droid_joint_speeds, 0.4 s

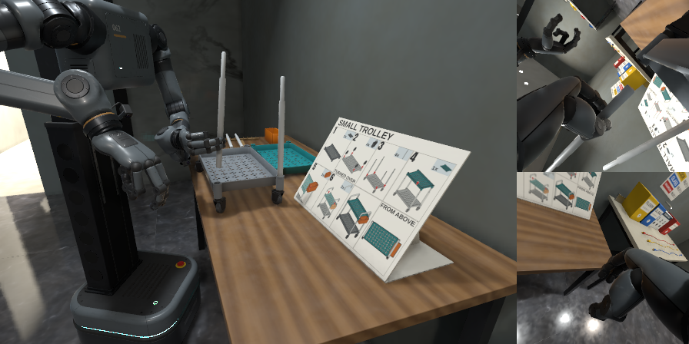R joints -43 67 10 130 30 -48 50, 396 -449 174, -1 0 -100, 97 -26 -1, 50, tips 17 13 123, 27 80 125, 6 80 125, -13 40 66. L joints 12 12 -67 84 -103 -41 26, 461 -152 212, 98 10 16, -10 99 -4, 6, tips 17 -36 123, 24 -57 125, 6 -60 124, -14 -43 56. Torso joints 695. Base. Camera 707 -908 413, -17 92 -35, 98 18 0

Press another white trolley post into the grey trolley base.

[0.00, 0.00, 0.00, 0.00, 0.00, 0.00, 0.00, 0.48, 0.000, 0.000, 0.000, 0.000, 0.000, 0.000, 0.000, 0.000, 0.000, 0.000, 0.000, 0.000, 0.22, -0.11, -0.17, -0.38, -0.20, -0.03, 0.22, 1.00, 0.000, 0.000, 0.000, 0.000, 0.000, 0.000, 0.000, 0.000, 0.000, 0.000, 0.000, 0.000, 0.000, 0.000, 0.000, 0.000]
